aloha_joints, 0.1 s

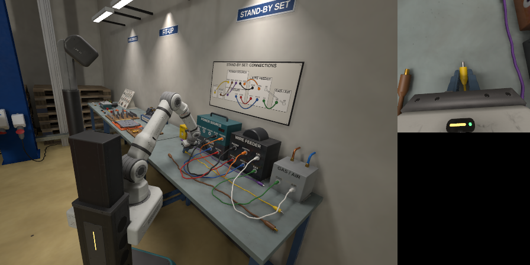R joints 19 37 100 44 41 -105, 648 -91 15, 30 39 -87, 79 -62 0, 18. Torso joints 440. Base. Camera -637 -457 616, 93 19 -31, 23 -97 7
[0.328, 0.648, 1.749, 0.777, 0.721, -1.825, 0.17, 0.440, 0.000, 0.000, 0.000]

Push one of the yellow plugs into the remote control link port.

[0.327, 0.652, 1.746, 0.776, 0.713, -1.826, 0.00, 0.439, 0.000, 0.000, 0.000]
